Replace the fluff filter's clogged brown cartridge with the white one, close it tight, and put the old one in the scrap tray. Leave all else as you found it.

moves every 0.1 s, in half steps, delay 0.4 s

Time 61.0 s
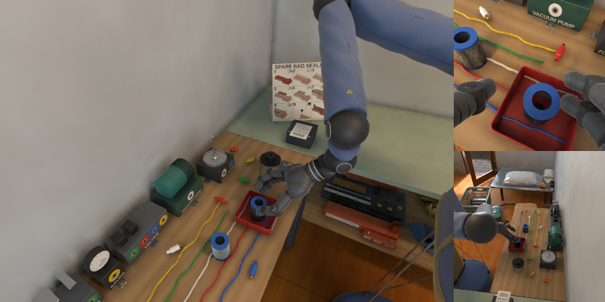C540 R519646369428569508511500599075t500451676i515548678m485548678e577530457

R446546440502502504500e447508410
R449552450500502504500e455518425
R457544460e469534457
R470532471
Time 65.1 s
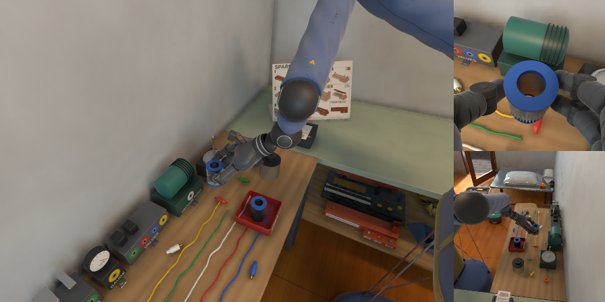C540 R483628388427565521527500596046t500465676i515534678m485535678e582509453

R491468593500504500500
R492476595502504499500e563510547
R494486583e553512538
R495492565501502502500e544516533
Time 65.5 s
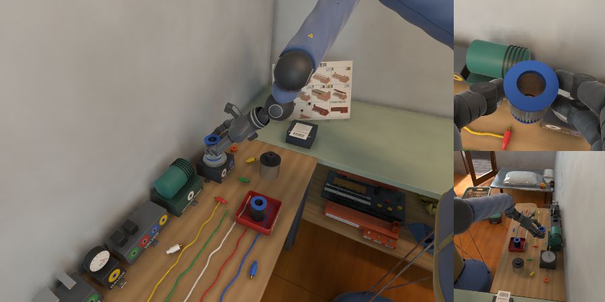C540 R481618408428565525533500594046t500465676i515534678m485535678e597506464

R496494541
R498496516
hold
hold
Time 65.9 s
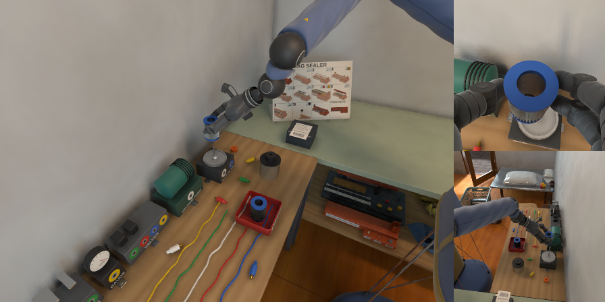C540 R479613429429565527535500594046t500465676i515534678m485535678e610507473

hold
R500516496501500497500
R500538496500500496500
R498560496500500496500
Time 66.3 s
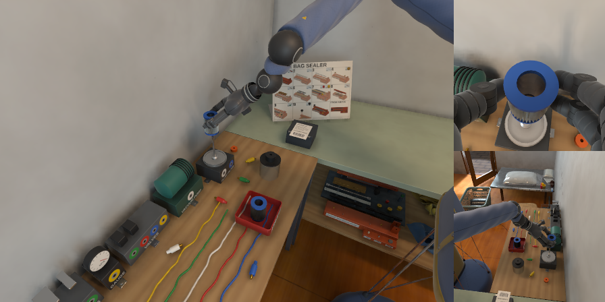C540 R479613435429565527536500593046t500465676i515534678m485535678e614508476

R499572498e477546507
R501578497e478550509
R502576495e481554510
R502562495e487548510
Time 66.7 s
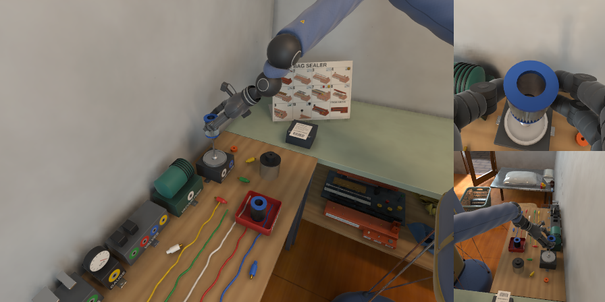C540 R479617434430566527536499593046t500465676i515534678m485535678e612510476

R503546497e491540508
R503532497e494528507
R500528496
R500526496
